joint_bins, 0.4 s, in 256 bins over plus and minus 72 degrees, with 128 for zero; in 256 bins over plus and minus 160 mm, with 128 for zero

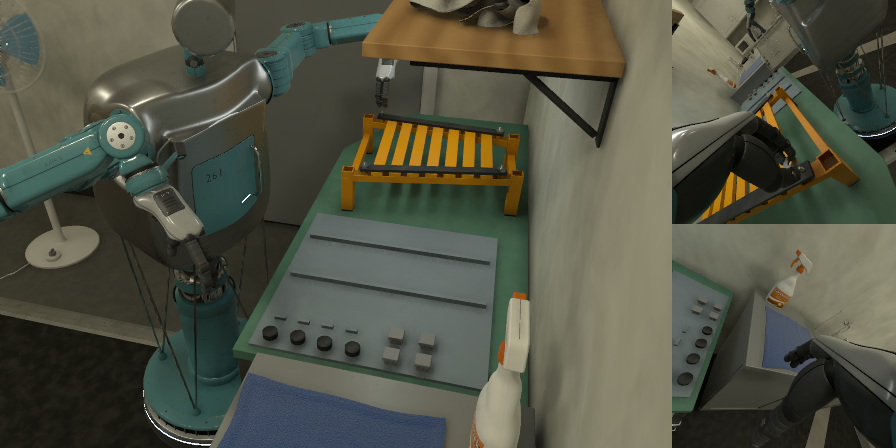R joints 141 86 -101 139 81 -91 63, 401 -340 263, 0 0 -100, 98 -21 0, 96, tips 15 -12 123, 21 106 124, 4 106 125. L joints 106 119 -86 86 124 -102 -92, 207 594 173, 0 0 -100, -43 90 -1, 14, tips 15 -30 124, 24 -59 126, 6 -59 125. Torso joints 241. Base. Camera 1017 -815 852, -47 68 -57, 82 57 -1

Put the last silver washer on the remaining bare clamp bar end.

128 128 128 128 128 128 128 255 128 128 128 128 128 128 128 128 128 128 128 127 128 128 128 128 1 128 128 128 128 128 128 128 128 128 128 128 128 128
